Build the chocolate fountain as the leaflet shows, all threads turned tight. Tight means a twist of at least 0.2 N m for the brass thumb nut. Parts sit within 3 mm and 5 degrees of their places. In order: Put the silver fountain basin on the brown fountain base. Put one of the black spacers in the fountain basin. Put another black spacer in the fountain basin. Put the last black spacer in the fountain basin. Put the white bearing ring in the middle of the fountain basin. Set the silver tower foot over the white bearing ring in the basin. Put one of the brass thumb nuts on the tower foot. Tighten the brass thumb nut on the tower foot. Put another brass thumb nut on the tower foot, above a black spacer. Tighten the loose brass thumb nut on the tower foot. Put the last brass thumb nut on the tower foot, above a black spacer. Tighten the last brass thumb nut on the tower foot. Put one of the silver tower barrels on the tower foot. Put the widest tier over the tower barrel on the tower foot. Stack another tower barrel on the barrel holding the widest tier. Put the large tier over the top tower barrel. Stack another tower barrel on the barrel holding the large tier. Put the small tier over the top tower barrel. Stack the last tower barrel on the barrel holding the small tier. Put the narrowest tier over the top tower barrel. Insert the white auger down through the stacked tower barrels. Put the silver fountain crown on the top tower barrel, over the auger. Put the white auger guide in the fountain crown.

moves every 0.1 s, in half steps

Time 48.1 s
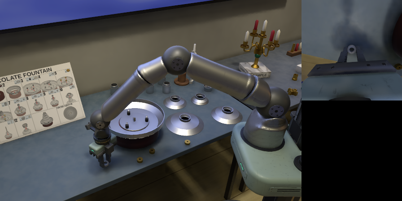C533 R453716457500600500562500579026e522599464

R512420523
R517410536
R522408543
R525412548
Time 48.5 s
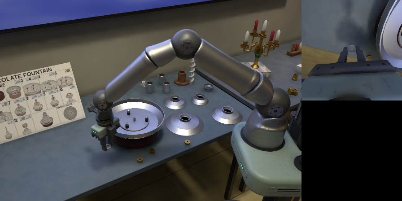C533 R456697464500600500562500579026e530585467

R528418554e546444534
R535446570500500500500
R542476584
R547496591
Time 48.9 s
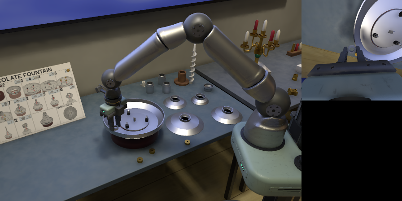C533 R463685477499600500562500579026e539575475

R549502593
R549504593
R547506591
R544514586
